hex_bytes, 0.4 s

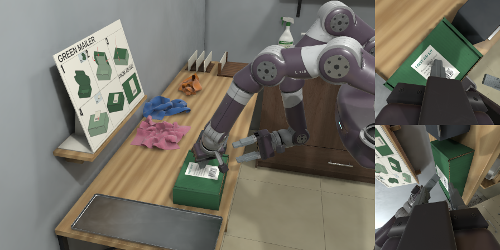R 182 726 1105, -96 26 -13, 27 96 -6, 51. L 53 751 1070, -17 87 47, 94 0 33, 0. Base. Camera 841, 0 49 87, 100 0 0

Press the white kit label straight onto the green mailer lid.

A2279C5C07E78007FE5B97BF83B849800800800FFF800800800
